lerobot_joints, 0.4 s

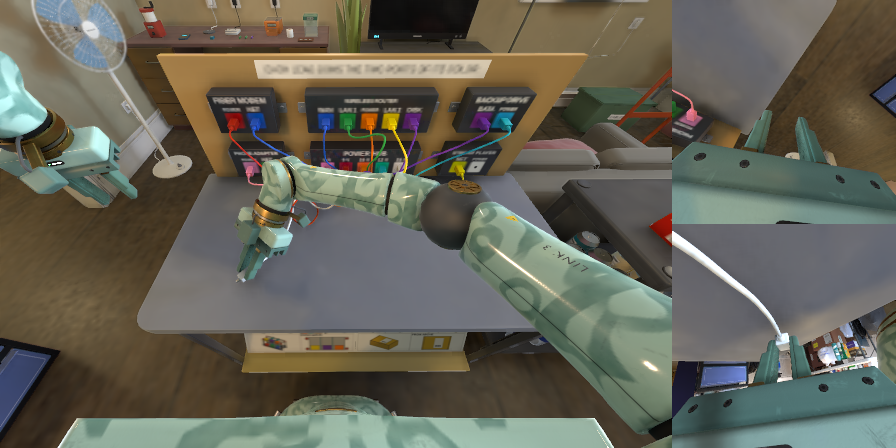R joints 81 -9 -91 59 -89 84 77, 384 187 37, -49 44 -75, -67 -75 0, 16. L joints 80 73 -57 113 -142 123 -166, 461 399 183, 20 7 -98, -34 94 0, 34. Torso joints 309. Base. Head 0 51. Camera 154 0 478, 63 0 -78, 0 -100 0
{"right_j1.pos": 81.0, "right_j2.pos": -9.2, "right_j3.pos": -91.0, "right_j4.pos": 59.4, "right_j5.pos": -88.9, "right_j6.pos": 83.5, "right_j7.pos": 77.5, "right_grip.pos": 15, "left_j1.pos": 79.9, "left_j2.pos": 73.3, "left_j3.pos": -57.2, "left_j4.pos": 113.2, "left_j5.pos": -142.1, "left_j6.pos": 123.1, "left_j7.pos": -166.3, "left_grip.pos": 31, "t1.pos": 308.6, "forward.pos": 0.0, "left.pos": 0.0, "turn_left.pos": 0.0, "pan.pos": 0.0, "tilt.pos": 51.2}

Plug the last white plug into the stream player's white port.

{"right_j1.pos": 89.4, "right_j2.pos": 4.3, "right_j3.pos": -89.0, "right_j4.pos": 81.7, "right_j5.pos": -90.7, "right_j6.pos": 83.9, "right_j7.pos": 73.3, "right_grip.pos": 0, "left_j1.pos": 79.9, "left_j2.pos": 73.4, "left_j3.pos": -57.2, "left_j4.pos": 113.2, "left_j5.pos": -142.1, "left_j6.pos": 123.1, "left_j7.pos": -166.3, "left_grip.pos": 31, "t1.pos": 308.6, "forward.pos": 0.2, "left.pos": 0.0, "turn_left.pos": 0.0, "pan.pos": 0.0, "tilt.pos": 51.2}
